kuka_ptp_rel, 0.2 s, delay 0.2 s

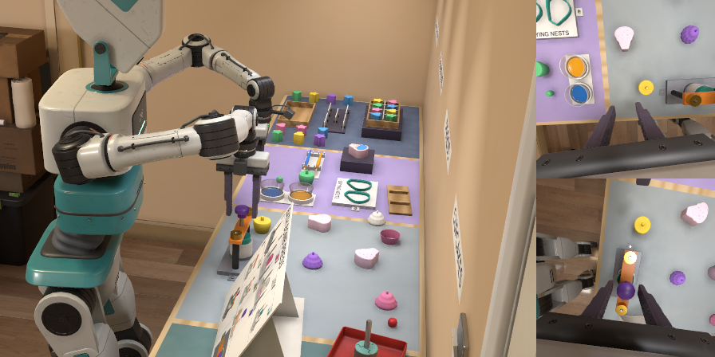R joints 105 9 -104 96 -77 77 4, 399 20 145, 0 0 -100, 99 -16 0, 56. L joints 107 54 -109 109 98 -82 -132, 437 256 147, 0 0 -100, -8 -100 0, 46. Torso joints 388. Base. Camera 444 -1747 1049, 1 91 -42, 100 0 4

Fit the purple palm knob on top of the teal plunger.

R: PTP_REL {A1 2.70, A2 0.66, A3 2.61, A4 -0.49, A5 2.93, A6 3.13, A7 -0.86}
